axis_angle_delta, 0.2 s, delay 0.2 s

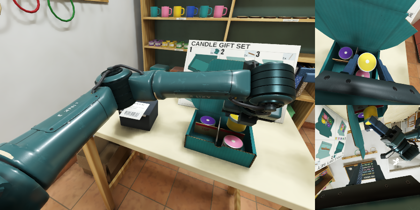R 576 -156 241, 0 100 -8, -100 0 -2, 30. L 531 -38 113, 67 1 -74, 1 -100 0, 53. Base. Head 25 32. Camera 110 37 369, 77 35 -53, 42 -91 0

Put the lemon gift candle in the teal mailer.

right position: 0.0 0.0 0.0
left position: 3.3 0.0 -3.3; rotation: -0.64 -0.42 -0.64 0.1; gripper: 4.3
base: 0.0 0.0 0.0
